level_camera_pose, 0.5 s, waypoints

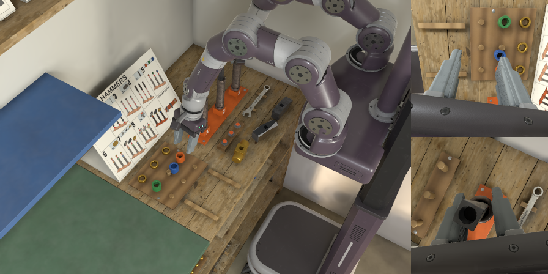R 136 1257 1381, -2 84 54, 100 -1 5, 33. L -59 1195 911, -18 96 -19, -74 0 67, 46. Base. Camera 1452, 1 79 62, 100 -1 0
R534814595498584554600499505033 L485799478482596481426500567046 B500500500

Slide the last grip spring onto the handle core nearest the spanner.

R534814595498584554600499505046
